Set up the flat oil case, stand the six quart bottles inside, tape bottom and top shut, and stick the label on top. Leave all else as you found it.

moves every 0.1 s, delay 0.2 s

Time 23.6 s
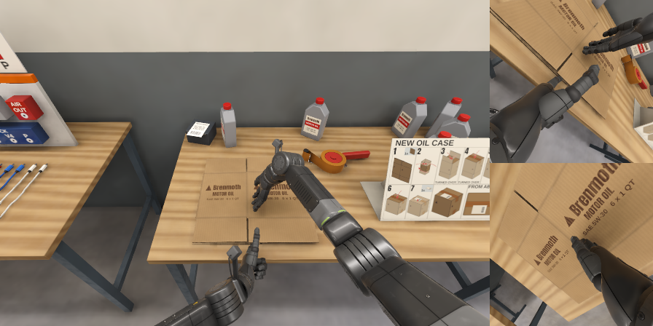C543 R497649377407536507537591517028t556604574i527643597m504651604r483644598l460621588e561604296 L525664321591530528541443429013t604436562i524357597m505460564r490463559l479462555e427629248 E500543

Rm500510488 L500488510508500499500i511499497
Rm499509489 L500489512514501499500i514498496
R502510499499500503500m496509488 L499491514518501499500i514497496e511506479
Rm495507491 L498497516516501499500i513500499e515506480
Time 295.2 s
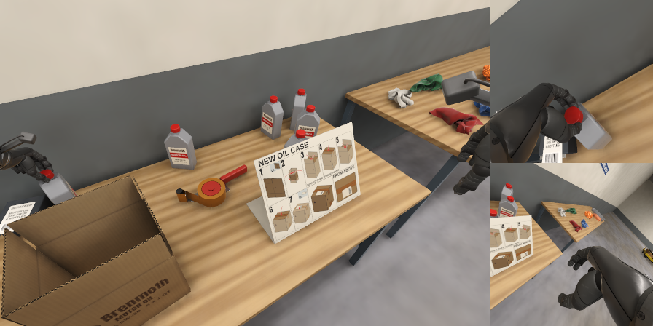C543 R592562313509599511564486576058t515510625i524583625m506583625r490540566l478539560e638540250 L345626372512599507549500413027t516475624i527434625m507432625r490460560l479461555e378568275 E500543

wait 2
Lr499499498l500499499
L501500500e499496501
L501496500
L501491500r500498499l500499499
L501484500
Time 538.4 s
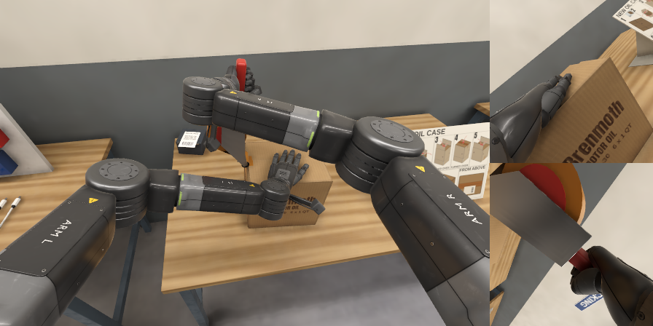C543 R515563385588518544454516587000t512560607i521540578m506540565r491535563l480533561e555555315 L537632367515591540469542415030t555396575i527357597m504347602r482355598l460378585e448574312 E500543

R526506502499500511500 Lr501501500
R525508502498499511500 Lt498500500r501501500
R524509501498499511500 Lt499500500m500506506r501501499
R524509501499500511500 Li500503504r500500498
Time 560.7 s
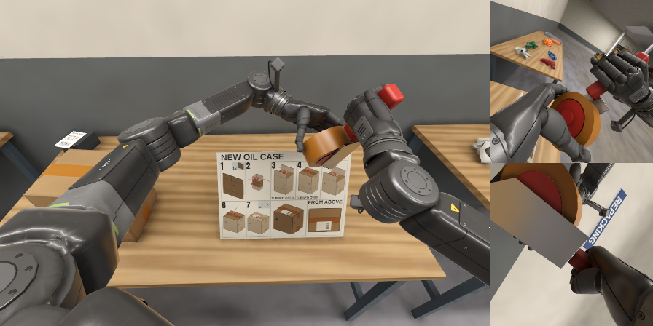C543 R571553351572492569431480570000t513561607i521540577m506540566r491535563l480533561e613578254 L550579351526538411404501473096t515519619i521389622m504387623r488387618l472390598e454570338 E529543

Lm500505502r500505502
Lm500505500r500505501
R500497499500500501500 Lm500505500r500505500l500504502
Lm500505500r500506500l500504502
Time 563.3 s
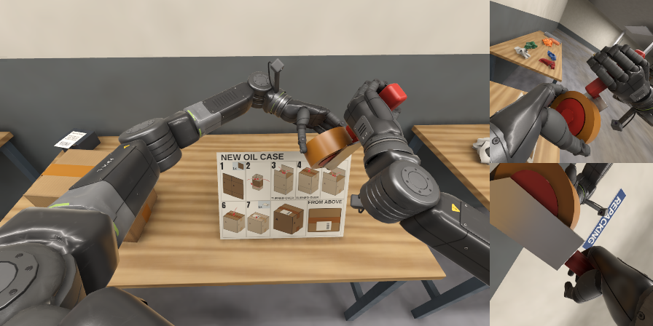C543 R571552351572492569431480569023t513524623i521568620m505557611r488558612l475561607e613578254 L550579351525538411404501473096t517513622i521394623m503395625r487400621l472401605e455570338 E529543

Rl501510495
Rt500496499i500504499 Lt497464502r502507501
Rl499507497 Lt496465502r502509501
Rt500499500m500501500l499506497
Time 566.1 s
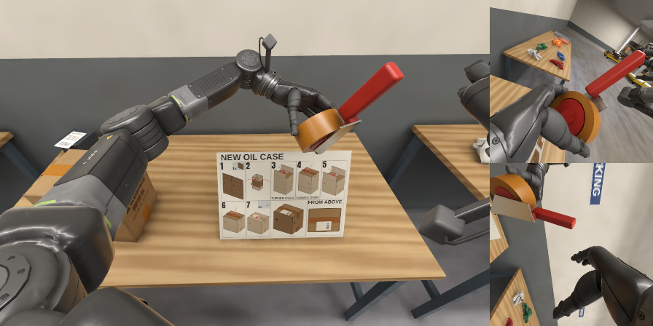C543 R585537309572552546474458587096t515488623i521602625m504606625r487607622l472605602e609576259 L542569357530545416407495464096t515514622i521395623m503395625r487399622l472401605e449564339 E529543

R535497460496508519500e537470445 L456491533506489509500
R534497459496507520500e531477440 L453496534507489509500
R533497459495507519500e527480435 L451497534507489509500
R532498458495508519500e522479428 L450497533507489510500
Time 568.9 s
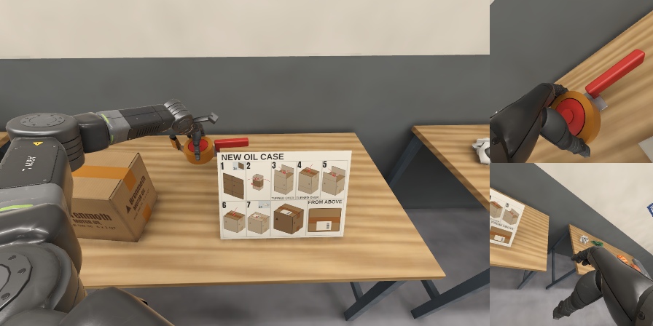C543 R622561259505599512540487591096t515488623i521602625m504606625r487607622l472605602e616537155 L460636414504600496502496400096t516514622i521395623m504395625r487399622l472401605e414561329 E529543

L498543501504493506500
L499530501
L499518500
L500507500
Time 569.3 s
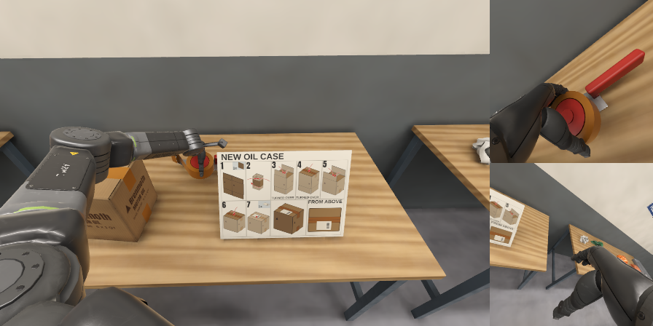C543 R622561259505599512540487591096t515488623i521602625m504606625r487607622l472605602e616537155 L459656415495600502513503401096t516514622i521395623m504395625r487399622l472401605e423570332 E529543

Lt496465502m502523501r503507501
L500498499501500500500
hold
hold
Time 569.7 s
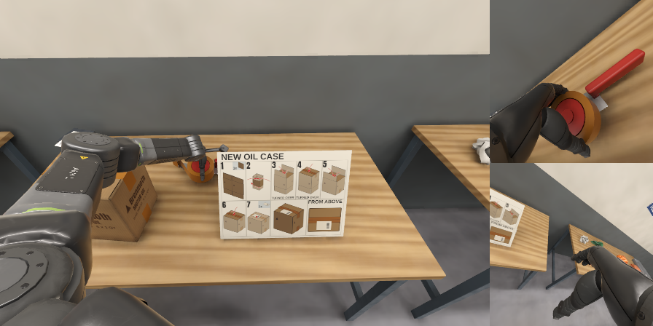C543 R622561259505599512540487591096t515488623i521602625m504606625r487607622l472605602e616537155 L459660415495600503513504401096t516514622i521395623m504395626r488399622l472401605e426573332 E529543

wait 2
R500500500 L501498501
hold
R500500500
hold
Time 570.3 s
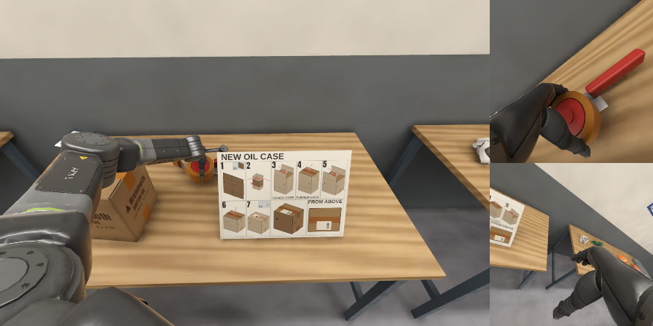C543 R622561259505599512540487591096t515488623i521602625m504606625r487607622l472605602e617537155 L458660415494600503513504401096t516514622i521395623m504395626r488399622l472401605e425573332 E529543

hold
L497502501496501498500
L495507502492501496500
L494511504489502495500
L496512503490502495500
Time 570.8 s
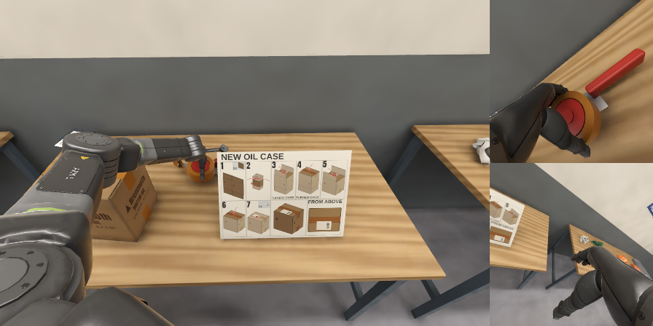C543 R622561259505599512540487591096t515488623i521602625m504606625r487607622l472605602e617538155 L458661415495600502513503401096t516514622i521395623m504395626r488399622l472401605e426574332 E529543

L498510502494502496500
L499507501
L500502500500500500500
hold
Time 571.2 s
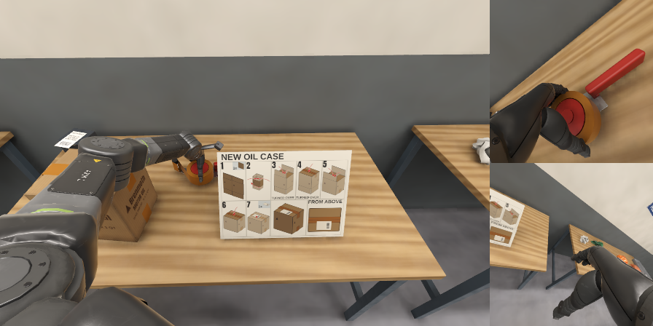C543 R622561259505599512540487591096t515488623i521602625m504606625r487607622l472605602e617538155 L457666416501599489510489401096t516514622i521394623m504395626r488399622l472401605e432577333 E529543

hold
hold
L499499500t497478503i498517504m502515502r502506501
Lt498491502i499507502m501506501r501502500l500499500
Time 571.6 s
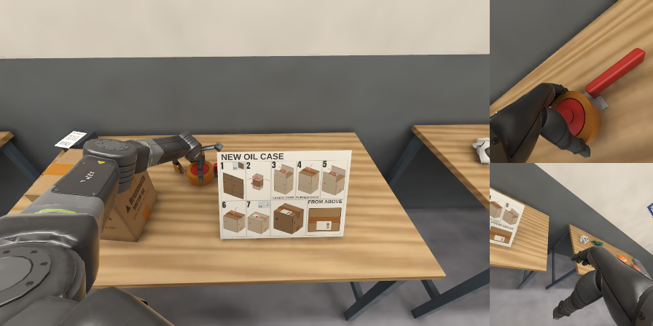C543 R622561259505599512540487591096t515488623i521602625m504606625r487607622l472605602e617538155 L457667416501599489510489401096t516514622i521394623m504395626r488399622l472401605e433578333 E529543

Lt500501500i499500500m500499500r500499500
Li500500499m500499499r500499500
Lt500501500i500499499m500498499r500498500l500498499
Li500498498m500498498r500497500l500498499
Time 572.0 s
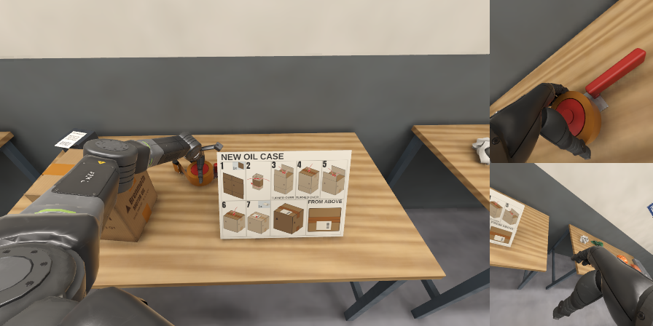C543 R622561259505599512540487591096t515488623i521602625m504606625r487607622l472605602e617538155 L457667416501599489510489401096t516517621i521393623m504394626r488398622l472401605e433578333 E529543

Lt500503499i500494497m500495497r500493498l500495497
Lt500511494i500487493m500490494r500488495l500489493
Lt502514490i500481487m500488492r500482489l500485489
Lt501514489m500484488r500483488l499485487
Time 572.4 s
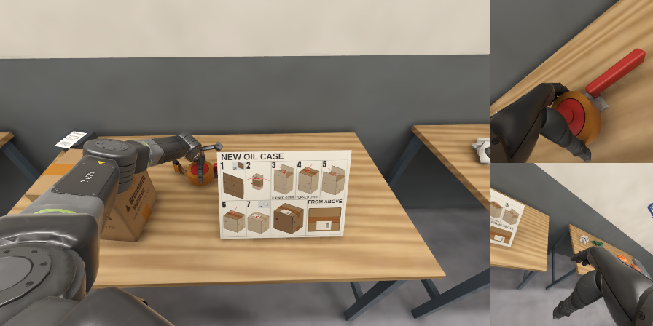C543 R622561259505599512540487591096t515488623i521602625m504606625r487607622l472605602e617538155 L457667416501599489510489401096t516519621i521388620m504390623r488393621l472397603e433578333 E529543

Lt498509492i500491493l497487486
Lt498505494m500491493r500493495
Lr500495495
L500494500l499497496
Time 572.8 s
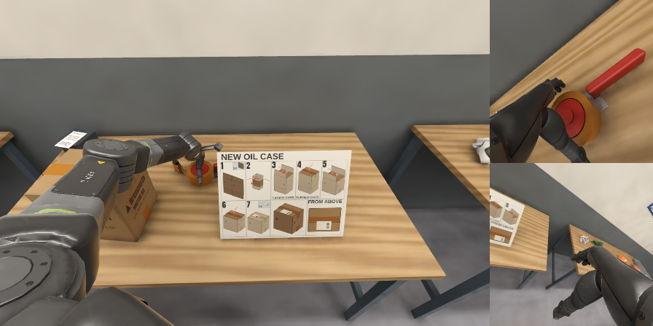C543 R622561259505599512540487591096t515488623i521602625m504606625r487607622l472605602e617538155 L457667416501599489510489401096t515535609i522371608m504373611r488374608l471380589e433578333 E529543

L500487500r500498498l499497496
L500474500
L500464498e480476500
R499500499501499499500 L496453496504501500500e469470497
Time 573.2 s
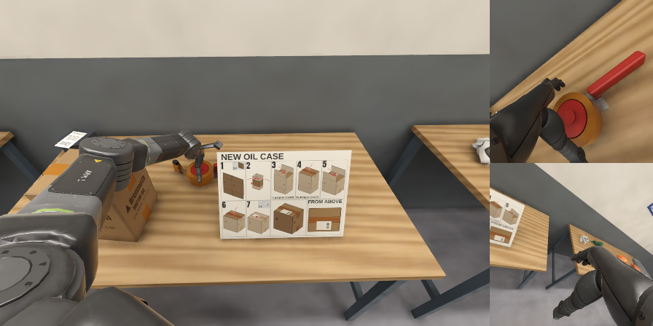C543 R622561259505599512540487591096t515488623i521602625m504606625r487607622l472605602e617538155 L457664416501599489510489401096t515536606i522370607m504370608r487369604l470377586e431577333 E529543

L492449491508503499500
L487446485513505499500
L484445480517506499500
L482442478520507498500
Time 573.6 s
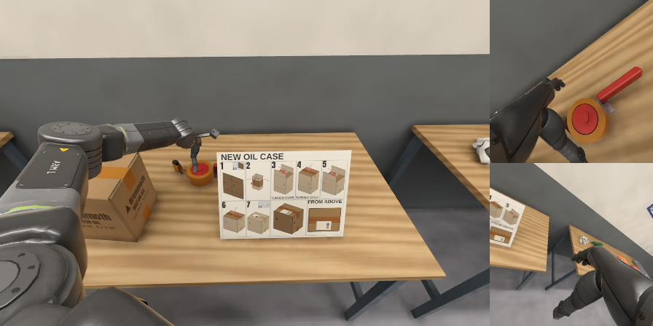C543 R621562259506599513539486591096t515488623i521602625m504606625r487607622l472605602e616537154 L455647414501600496508496400096t515536606i522370607m504370608r487369604l470377586e420567331 E529543

L482443477520507498500
L482443477520507498500
L483444478520507499500
L482444478521507499500
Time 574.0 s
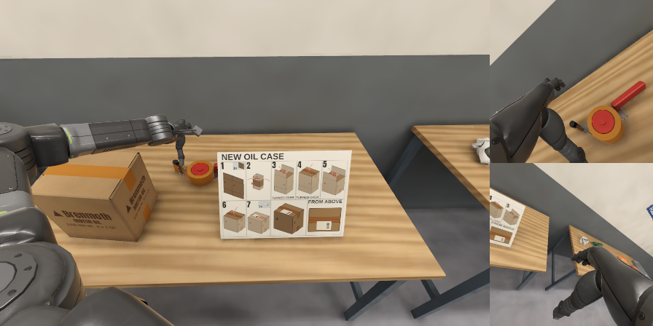C543 R622562259506599513539486591096t515488623i521602625m504606625r487607622l472605602e616537155 L448625408504598522500522402096t515536606i522370607m504370608r487369604l470377586e400558319 E529543

L482445478520507498500
L482444478520507498500
L482444478520507499500e476487453
L483446479520507499500e479494453
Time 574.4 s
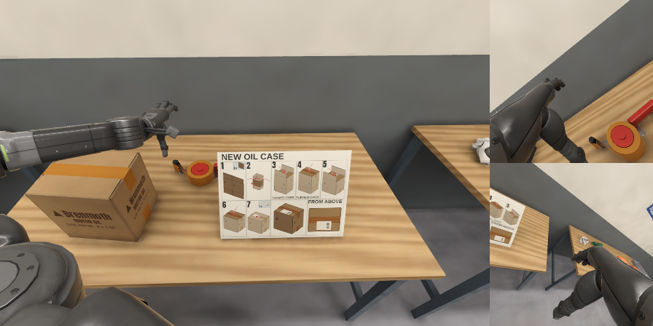C543 R622562259506599513539486591096t515488623i521602625m504606625r487607622l472605602e616537155 L442604400509588547492547412096t515536606i522370607m504370608r487369604l470377586e386552302 E529543

L483449480520507499500e483498454
L487458484516506499500
L491471489511504499500
L496485495506502499500
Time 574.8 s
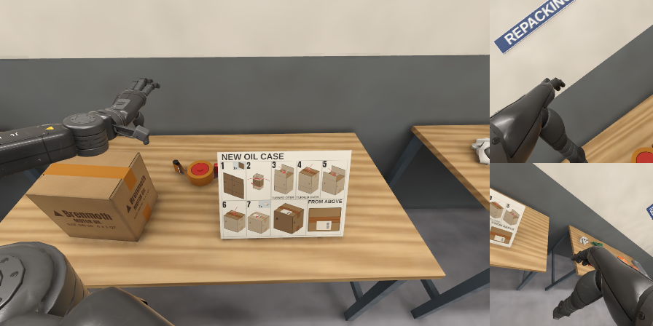C543 R622562259506599513539485591096t515488623i521602625m504606625r487607622l472605602e616537155 L435583393515572567486569429096t515536606i522370607m504370608r487369604l470377586e378548285 E529543

L498494499
hold
hold
hold
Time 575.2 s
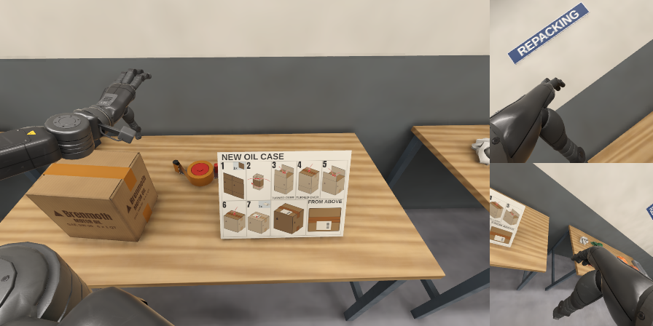C543 R622562259506599513539485591096t515488623i521602625m504606625r487607622l472605602e617537155 L433577390517567572485574435096t515536606i522370607m504370608r487369604l470377586e376549278 E529543

hold
hold
R502500502 L502500502
L502500503
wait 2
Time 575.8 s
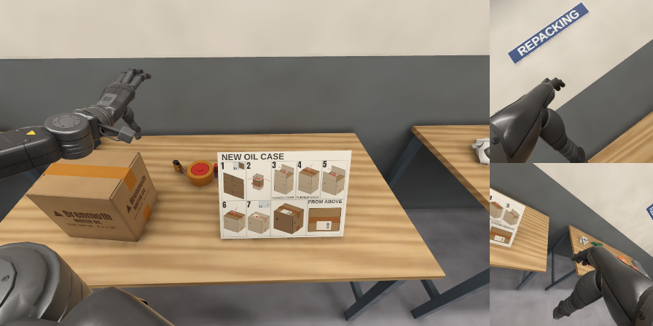C543 R622562259506599513539485591096t515488623i521602625m504606625r487607622l472605602e617537155 L433577390517567572485574435096t515536606i522370607m504370608r487369604l470377586e376549278 E529543

R501500501
hold
B500501500
B498505500
B496512500
B494519500
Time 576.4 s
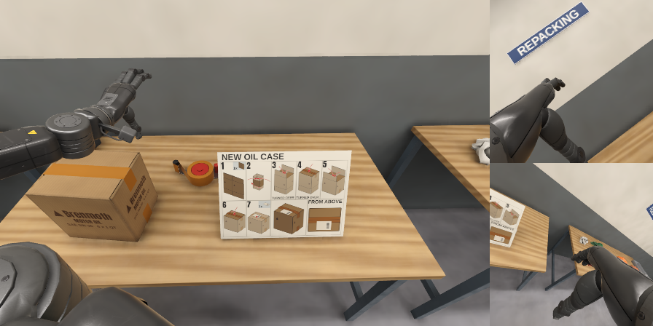C543 R622562260506599513539485591096t515488623i521602625m504606625r487607622l472605602e617537155 L433577391517567572485574435096t515536606i522370607m504370608r487369604l470377586e376549278 E529543

B493526501
B490533501
B488539501
B487544501
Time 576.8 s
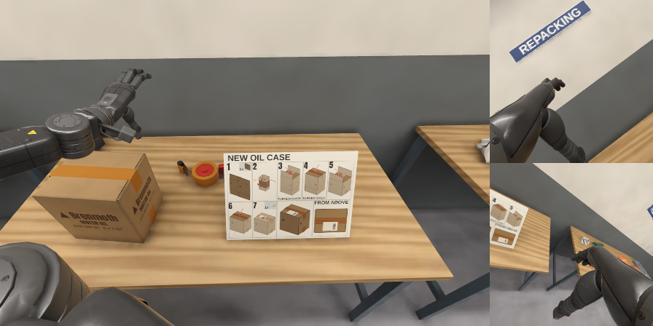C543 R621562260506599513539485591096t515488623i521602625m504606625r487607622l472605602e616537156 L433577391517567572485574435096t515536606i522370607m504370608r487369604l470377586e375549279 E529543

B485549501
B483555501
B482559501
B482561501
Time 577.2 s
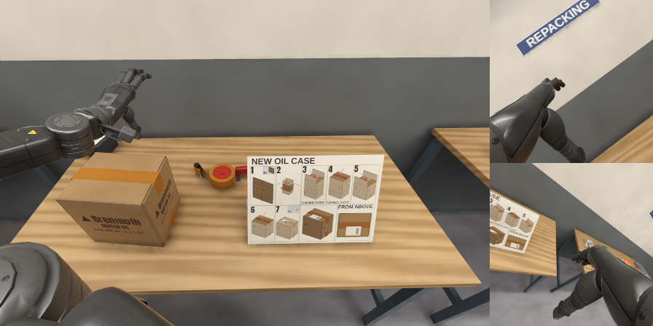C543 R622562260506599513539485591096t515488623i521602625m504606625r487607622l472605602e616537155 L433577391517567572485574435096t515536606i522370607m504370608r487369604l470377586e375549278 E529543

B481564501
B480566501
B480567501
B480566501
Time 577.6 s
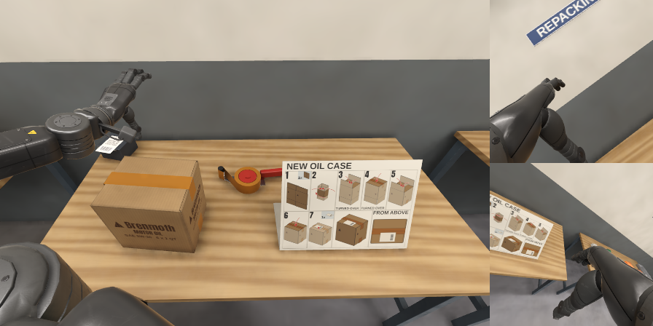C543 R622562260506599513539485591096t515488623i521602625m504606625r487607622l472605602e617537155 L433577391517567572485574435096t515536606i522370607m504370608r487369604l470377586e376549278 E529543

B480567501
B480566501
B481563501
B481561501
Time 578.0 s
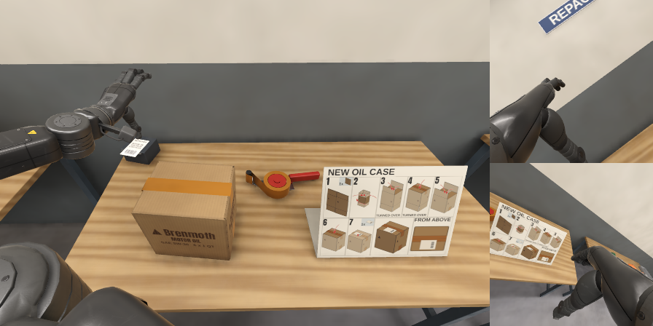C543 R622562260506599513539485591096t515488623i521602625m504606625r487607622l472605602e616537155 L433577391517567572485574435096t515536606i522370607m504370608r487369604l470377586e376549278 E529543

B483558501
B484553501
B485548501
B487543501
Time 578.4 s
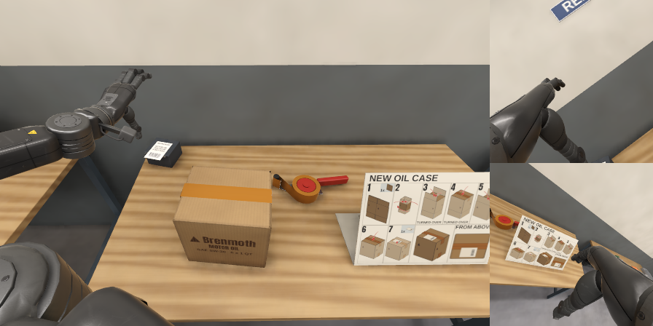C543 R622562260506599513539485591096t515488623i521602625m504606625r487607622l472605602e617537155 L434577391517567572485574435096t515536606i522370607m504370608r487369604l470377586e377549278 E529543

B489538501
B490531501
B492524501
B495518500
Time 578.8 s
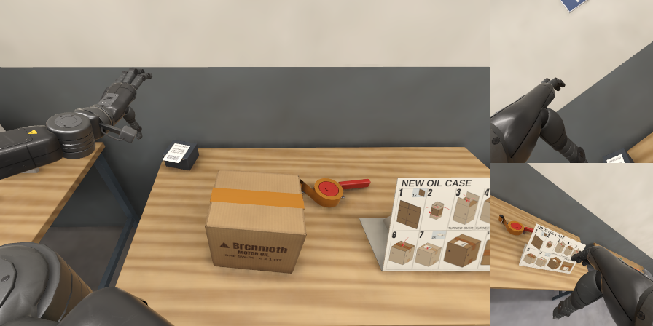C543 R622562260506599513539485591096t515488623i521602625m504606625r487607622l472605602e617537155 L434577391517567572485574435096t515536606i522370607m504370608r487369604l470377586e377549278 E529543

B497511500
hold
hold
hold
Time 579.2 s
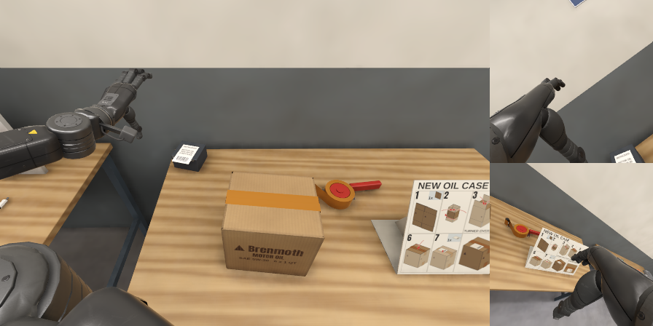C543 R623562260506599513539485591096t515488623i521602625m504606625r487607622l472605602e618537155 L434577391517567572485574435096t515536606i522370607m504370608r487369604l470377586e377549278 E529543

hold
hold
hold
hold
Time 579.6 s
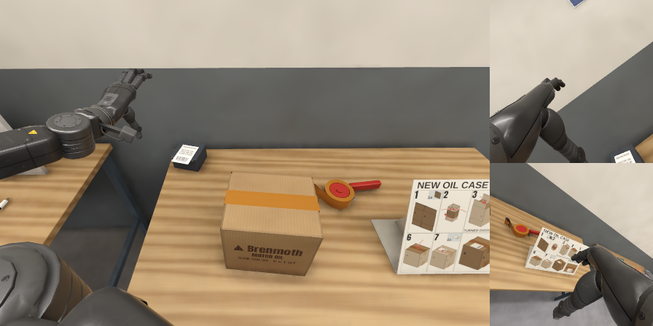C543 R622562260506599513539486591096t515488623i521602625m504606625r487607622l472605602e616537155 L433577391517567572485574435096t515536606i522370607m504370608r487369604l470377586e376549278 E529543

hold
hold
L501506502
L500515504
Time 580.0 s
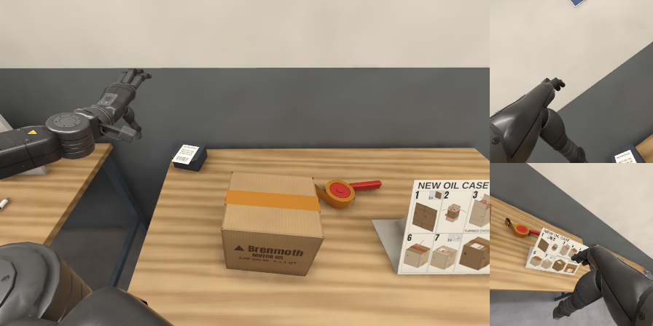C543 R622562260506599513539485591096t515488623i521602625m504606625r487607622l472605602e617537155 L433577391517567572485574435096t515536606i522370607m504370608r487369604l470377586e376549278 E529543

R501500501500501500500 L499529507
L499540510
R501500502499502501500 L499549512
L498552513500501500500
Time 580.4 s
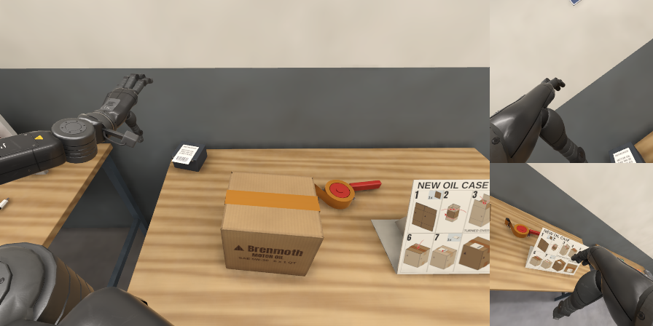C543 R622562260506599513539485591096t515488623i521602625m504606625r487607622l472605602e617537155 L433582392517567572485574435096t515536606i522370607m504370608r487369604l470377586e376551280 E529543

L498553513
L498553512e514497538
L499553512e519494543
L499553512e523499545
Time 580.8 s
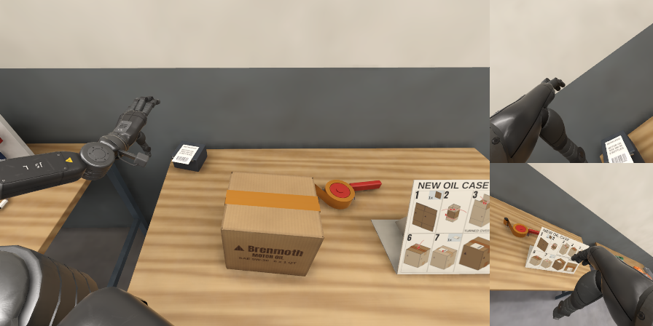C543 R622562260506599512541486590096t515488623i521602625m504606625r487607622l472605602e618538156 L432602396518567572484574435096t515536606i522370607m504370608r487369604l470377586e379555288 E529543

L499551512e525506541
Re502503501 L499548511500501501500e524514535
L499538508e518516523
Re498497498 L499527505e514514514
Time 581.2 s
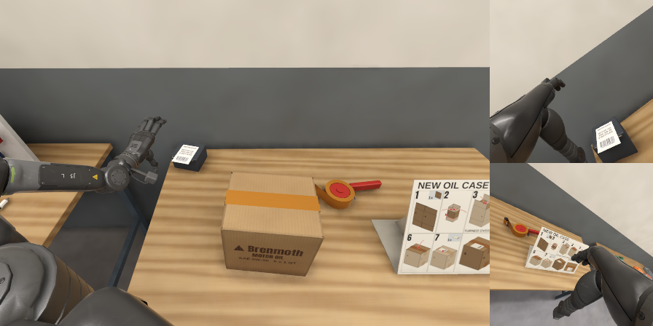C543 R622562260506599512541486590096t515488623i521602625m504606625r487607622l472605602e617538156 L431622401518567572484574435096t515536606i522370607m504370608r487369604l470377586e387554304 E529543

L500515503e508508509
hold
hold
hold
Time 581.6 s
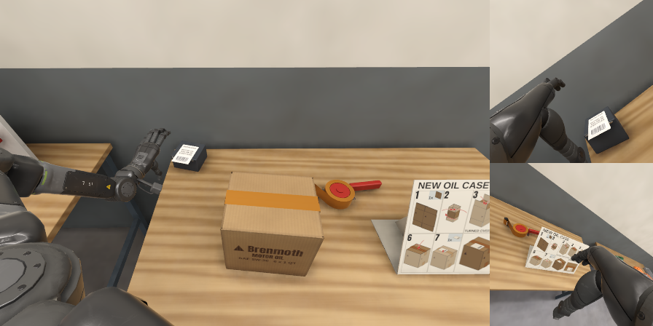C543 R622562260506599512541486590096t515488623i521602625m504606625r487607622l472605602e617538156 L431633403519567572483574435096t515536606i522370607m504370608r487369604l470377586e393559311 E529543

hold
Lt500498502i498503503m500508503r500502501
Lt503492508i497507507m499539507r499519508l500505505
Lt499484513i495518513m500572490r500566503l503540520
Lt496479513i495519512m502571466r502581476l507574504
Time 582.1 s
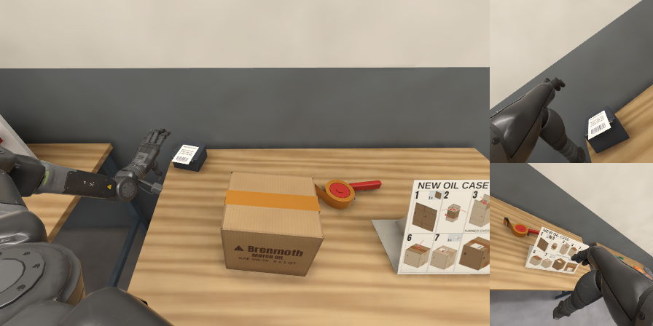C543 R622562260506599512541486590096t515488623i521602625m504606625r487607622l472605602e617538156 L431633403518567572483574435096t515536607i521371608m504371609r487370605l470377586e393559312 E529543

Lt499485508i497513507m503544461r503562453l508573468
Lt502491504i499509504l506540457
Li500504502
Lt500499501l500500490
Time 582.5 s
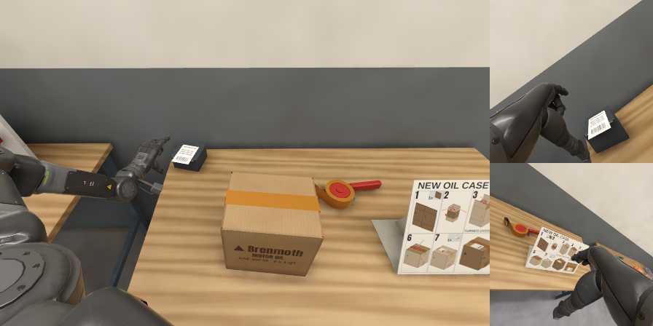C543 R622562260506599512541486590096t515488623i521602625m504606625r487607622l472605602e617538156 L431633403518567572483574435079t513516621i515390622m506453583r489455585l477452590e393559312 E529543

Lr500500498
hold
Rt509505502i501506498m500501500 Ll501500498
Rt538527501i502514494m500511498r500504498
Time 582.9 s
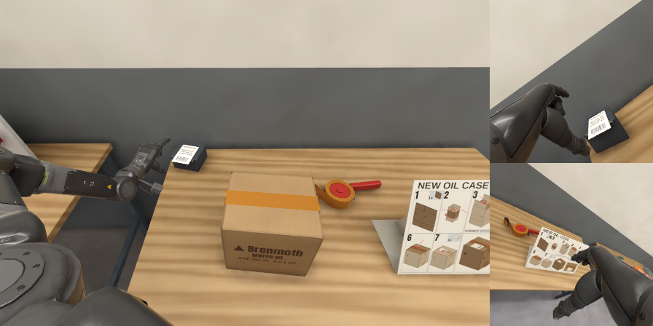C543 R622562260506599512541486590096t515488623i521602625m504606625r487607622l472605602e617538156 L431633403518567572483574435072t515512623i515394623m506457575r490460567l478461561e393559312 E529543

Rt557558486i504529484m500527493r499512495l497504497
Rt547582466i505535475m500536484r497526486l493509494
Rt508586453i504525480m500530483r496530481l490515487
Rt482561464i502510490m500519485r497519486l491515486
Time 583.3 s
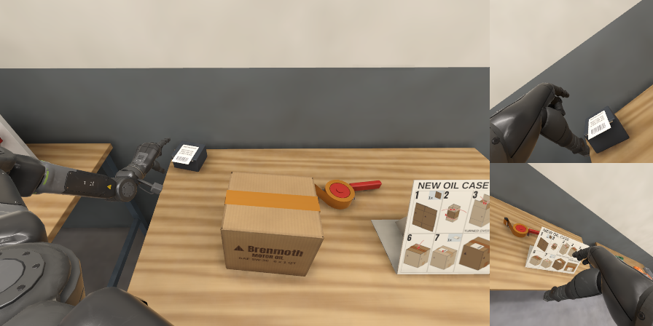C543 R622562260506599512541486590089t554514623i523616620m504620623r487612620l471605602e617538156 L431633403518567572483574435072t515512623i515394623m506457575r490460566l479461560e393559312 E529543

Ri501503496m500510491r498510491l495510489
Rt488509496i500503496r499505494
Rt494503499r499504496l499502497
hold
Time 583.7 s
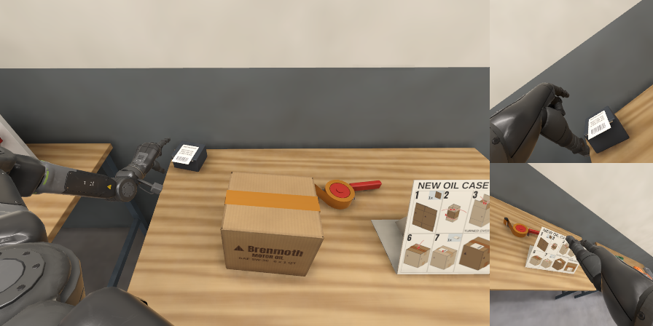C543 R622562260506599512541486590030t561601575i527641600m504652604r483641602l461621589e617538156 L431633403518567572483574435072t515512623i515394623m506457575r490460566l479461559e393559312 E529543

hold
hold
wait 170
L503503501500498500500t500490502i500512502
L505509503501496500500t500484502i500517502
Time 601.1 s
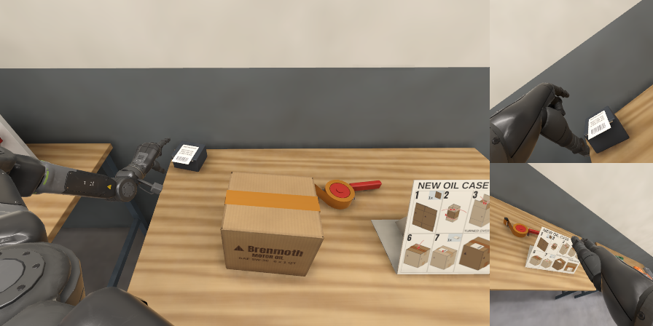C543 R622562260506599512541486590029t555604574i526643597m504654602r482645598l461620589e617538156 L431633403518567572483574435072t515512623i515394623m506457575r490460566l479461559e393559312 E529543

L508517505502492500500t500485501i500516501
L511525507502489500500t500490500i500512500
L513531507502487499500t500491499i500512500e526529519
L514533508503486500500t500488500i500512500
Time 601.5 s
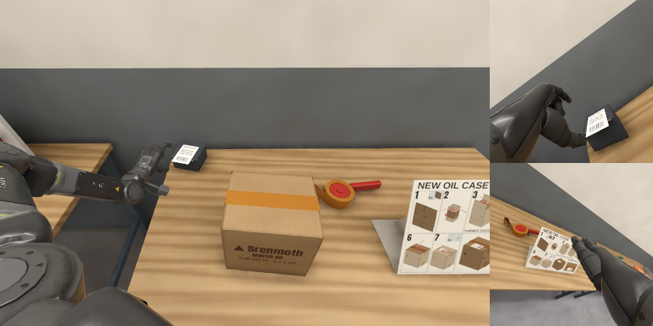C543 R622562260506599512541486590029t555604574i526643597m504654602r482645598l461620589e617538156 L432638404514566574488575435047t515496625i515412625m506457575r490460566l479461559e396562314 E529543

L513533508503486500500t500489500i500511500
L512529509503487500500t500490500i500505500
L509524512502490500500t500502500
L505518514501494500500t501491498i501513497m500500498r500500499l500500499
